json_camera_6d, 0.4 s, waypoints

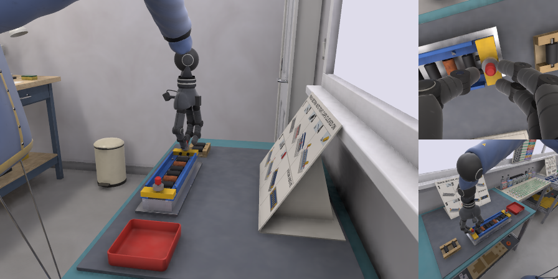R -74 2 1107, -1 95 30, 44 -26 86, 23, tips 0 -23 177, 15 22 178, -15 22 178. Base. Camera 442, 1 -95 -30
{"arm": {"position": [-0.074, 0.002, 1.107], "rotation": [-0.898, -0.144, 0.416, 0.440, -0.264, 0.858], "gripper": 0.023, "thumb": [0.000, -0.023, 0.177], "index": [0.015, 0.022, 0.178], "middle": [-0.015, 0.022, 0.178]}, "base": [0.000, 0.000, 0.000]}

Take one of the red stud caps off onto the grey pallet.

{"arm": {"position": [-0.074, 0.003, 1.107], "rotation": [-0.898, -0.144, 0.416, 0.440, -0.265, 0.858], "gripper": 0.014, "thumb": [0.000, -0.018, 0.177], "index": [0.015, 0.017, 0.178], "middle": [-0.015, 0.017, 0.178]}, "base": [0.000, 0.000, 0.000]}
